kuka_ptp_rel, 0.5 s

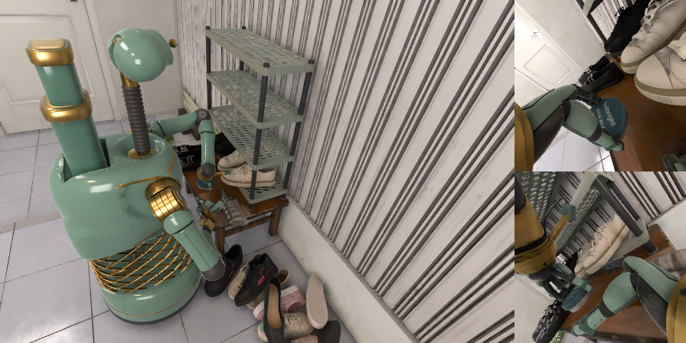R joints 24 37 91 108 -90 30 33, 281 66 355, -3 100 0, 100 3 -8, 81, tips 13 -16 100, 18 95 101, 4 96 102. L joints 102 7 53 119 93 97 23, 294 149 357, 13 12 -98, 5 -99 -12, 73, tips 13 4 105, 18 -82 106, 3 -81 105. Torso joints 175. Camera -5 -727 1150, 42 66 -62, 88 -47 9

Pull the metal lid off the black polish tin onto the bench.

R: PTP_REL {A1 0.75, A2 -7.69, A3 0.62, A4 -5.58, A5 7.15, A6 -1.43, A7 -5.11}
R: SET_thumb({thumb_x 0.0, thumb_y 7.8, thumb_z 3.1})
R: SET_index({index_x -0.1, index_y -7.7, index_z 3.0})
R: SET_middle({middle_x 0.2, middle_y -3.7, middle_z 0.9})
L: GRIP(57.9)
